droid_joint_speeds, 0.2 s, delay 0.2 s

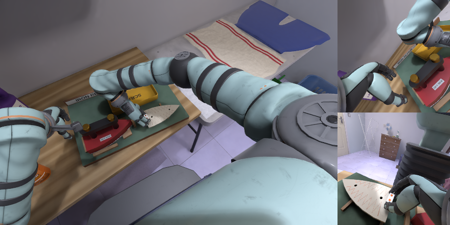R joints 71 17 -85 57 153 -142 -56, 395 -124 56, -4 -49 -87, -100 5 1, 20, tips 12 21 104, 17 54 105, 4 54 105. L joints 27 18 -27 131 63 -144 97, 405 115 181, 0 0 -100, -100 2 0, 51, tips 13 -8 105, 18 -71 106, 4 -71 105. Torso joints 307. Base. Camera 88 -34 620, 43 -27 -86, -49 -87 3

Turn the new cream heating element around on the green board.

[-0.01, -0.01, 0.00, -0.02, -0.02, 0.00, -0.01, 0.93, 0.000, 0.000, 0.000, 0.000, 0.000, 0.000, 0.000, 0.000, 0.000, 0.00, 0.00, 0.00, 0.00, 0.00, 0.00, 0.00, 0.37, 0.000, 0.000, 0.000, 0.000, 0.000, 0.000, 0.000, 0.000, 0.000, 0.000, 0.000, 0.000, 0.00]
